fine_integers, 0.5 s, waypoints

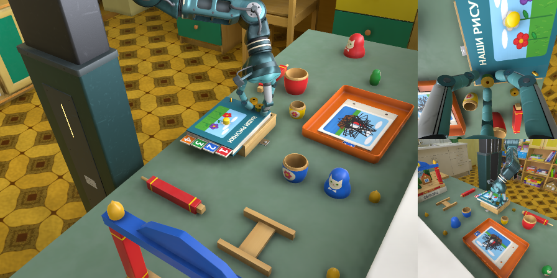R 212 -312 74, 0 1 -100, 59 81 1, 35, tips 0 -26 153, 23 13 153, -22 13 152. Base. Camera -541 -765 670, 59 51 -63, 61 -79 -7
21247,-31184,7383,-9733,-29779,-167,3544,0,-2608,15285,2269,1310,15260,-2233,1289,15231,0,0,0

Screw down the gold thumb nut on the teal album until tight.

21125,-31174,7374,3219,-31224,2,2059,0,-1685,15292,1473,839,15274,-1610,961,15239,2,0,0
